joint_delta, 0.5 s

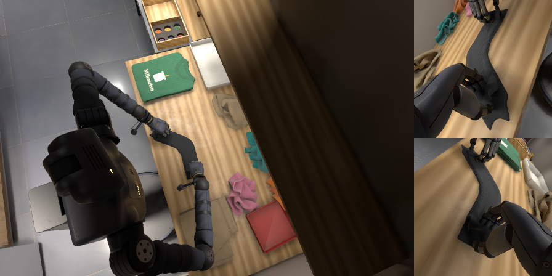R joints 37 25 -86 89 53 -37 -19, 370 31 783, 0 1 -100, 14 99 1, 39, tips 15 20 124, 21 74 125, 4 74 125, -12 74 122, -27 76 109. L joints -16 71 -44 108 27 -8 14, 275 309 783, 0 -1 -100, -74 67 -1, 39, tips 15 -20 124, 21 -74 125, 4 -74 125, -12 -74 122, -27 -76 109. Torso joints 827. Base. Camera 258 -191 2136, 18 27 -95, 92 -38 7

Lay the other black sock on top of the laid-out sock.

R499510499505504504494516t500491500i500508500m500508500r500508500l500508500 L483506510498495511504516t500508500i500492500m500492500r500492500l500492500
